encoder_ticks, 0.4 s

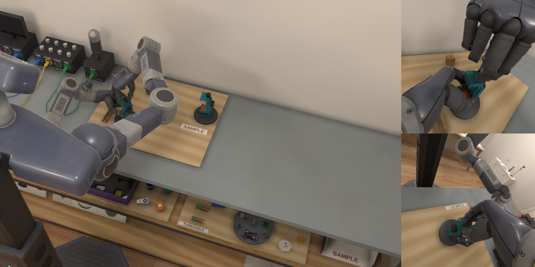R joints 13 80 -84 40 115 -96 -104, 536 -67 963, -1 0 -100, -67 74 0, 10, tips 16 34 125, 24 57 126, 6 61 126, -9 40 62, -21 39 56. L joints -44 36 60 68 29 -76 -19, 539 -58 881, -26 -75 -61, -95 32 0, 28, tips 15 -26 124, 24 -68 125, 6 -70 125, -10 -43 56, -22 -42 50. Torso joints 616. Base. Camera -529 -680 2255, 60 17 -78, 31 -95 3
2193,2963,1096,2505,3355,951,868,10,16,34,125,24,57,126,6,61,126,-9,40,62,-21,39,56,1551,2460,2730,2825,2382,1180,1835,28,15,-26,124,24,-68,125,6,-70,125,-10,-43,56,-22,-42,50,616,0,0,2048

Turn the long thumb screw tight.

2313,2945,1087,2684,3346,1128,1127,0,16,45,122,23,53,124,6,54,123,-10,40,58,-21,40,53,1552,2459,2731,2825,2381,1181,1834,13,15,-46,118,23,-57,122,6,-60,121,-10,-44,55,-21,-41,51,615,0,0,2048
